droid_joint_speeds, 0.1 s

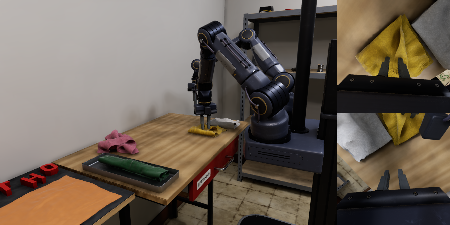R joints 4 41 16 84 -24 64 -130, 518 -155 914, -7 14 -99, 48 87 8, 21. L joints -25 50 7 103 -32 43 8, 405 -15 827, -3 -3 -100, -75 -67 4, 21. Torso joints 488. Base. Camera -107 1166 1219, 52 -82 -24, -85 -53 -3

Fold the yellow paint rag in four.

[0.00, 0.00, 0.00, 0.00, 0.00, 0.00, 0.00, 0.80, -0.03, 0.06, -0.04, 0.01, -0.05, -0.06, 0.06, 0.78, 0.001, 0.000, 0.000, 0.00]
